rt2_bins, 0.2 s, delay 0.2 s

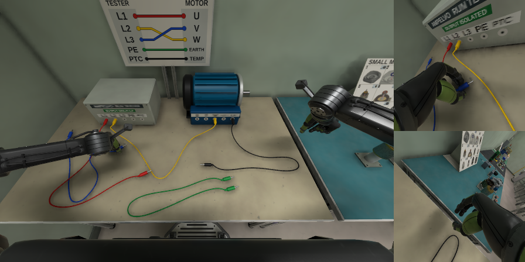R 456 -438 142, 7 2 -100, 30 -95 0, 21, tips 15 29 124, 24 65 125, 7 65 125, -10 40 66, -22 39 60. L 444 364 19, 7 -2 -100, -73 -68 -4, 21, tips 15 -29 125, 23 -65 126, 6 -65 125, -10 -40 66, -22 -40 60. Base. Head 0 52. Camera 99 0 584, 62 0 -79, 0 -100 0

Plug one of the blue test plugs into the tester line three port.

0 128 128 128 128 128 128 199 128 128 128 128 128 128 128 128 128 128 128 128 128 128 128 128 127 127 128 128 128 200 128 128 128 128 128 128 128 128 128 128 128 128 128 128 128 128 128 128 128 128
